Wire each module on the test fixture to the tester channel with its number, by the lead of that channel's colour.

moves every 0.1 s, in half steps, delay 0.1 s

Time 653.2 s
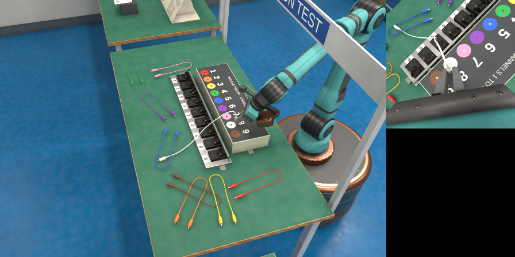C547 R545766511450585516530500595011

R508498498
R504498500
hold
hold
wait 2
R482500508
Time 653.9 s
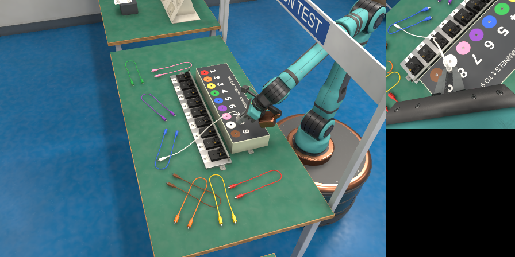C547 R547766510450585516530500595011

R464502514
R459508515
R466512515
R481514509
R490514506
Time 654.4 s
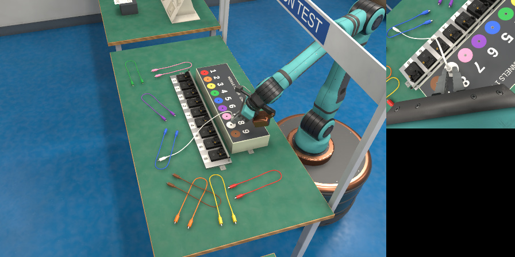C547 R540768512450585516530500595011

R497512501
R500510500
R502512501
R502512501
R502510501
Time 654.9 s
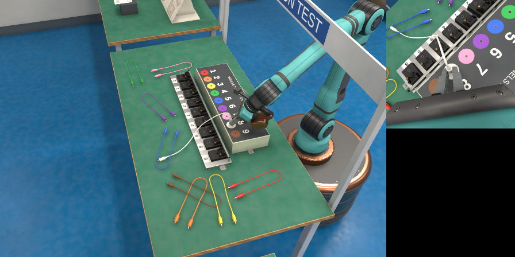C547 R539771512450585516530500595011

hold
hold
hold
R504504500
R507506500
R508510498
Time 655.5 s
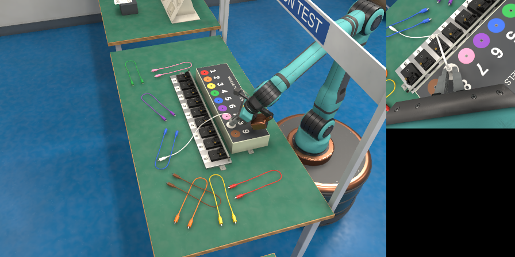C547 R539772513449584517530500595011

R510512499
R508508498
R508502498
hold
hold
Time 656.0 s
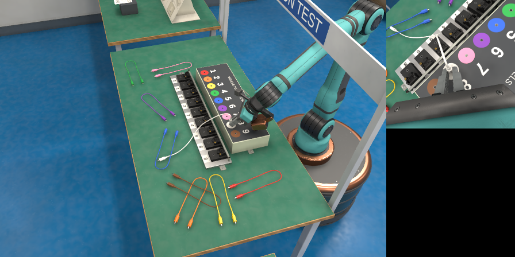C547 R540772513448584517530500595011

hold
R510502499
R511504497
R511508497
R510510499
R507514500
R504516500
hold
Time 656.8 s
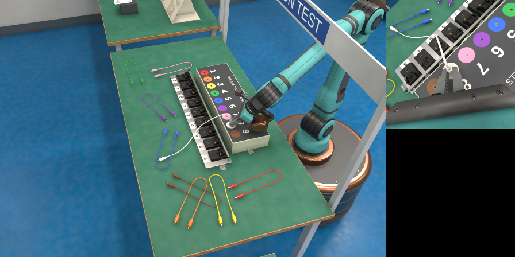C547 R540773512448584517530500595011

hold
R504514500
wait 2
R504506500
R503500499499500495510
R503498499500500496509
R500492500499500497500
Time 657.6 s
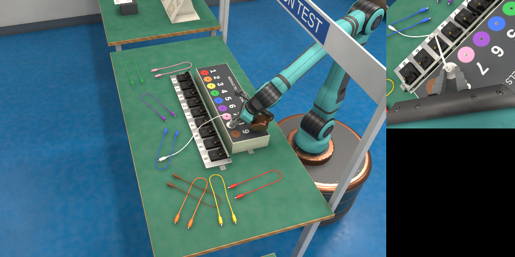C547 R540773513449584517530500595020

R492466502
R487438506
R487438506
hold
hold
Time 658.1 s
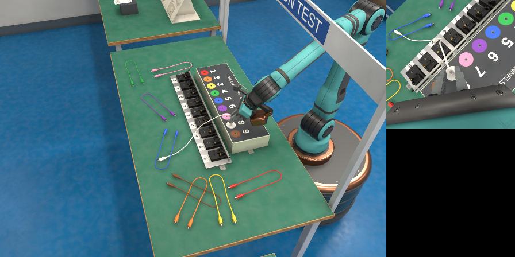C547 R538765513450585516530500595020

hold
hold
R502498501500500500480
hold
hold
hold
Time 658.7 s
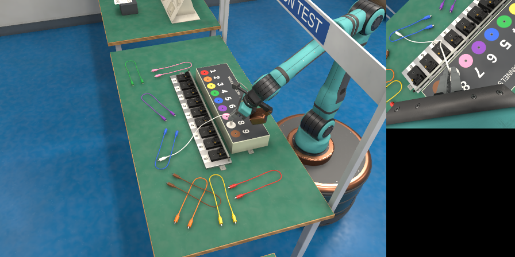C547 R538765513450585517530499595004

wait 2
R499506502
R496516502
R499520502
R502524501
R502524501
R499526502
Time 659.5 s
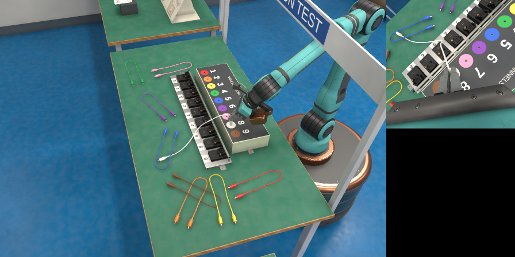C547 R538765513449584516530500595004

hold
hold
R496510502
R496498502
R496494502
hold
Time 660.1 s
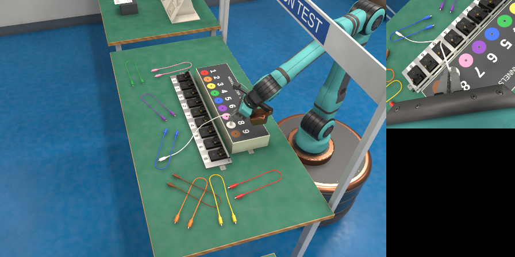C547 R538765513449584516530500595004

hold
hold
R502498501500500500500
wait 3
R502498501500500500520
hold
hold
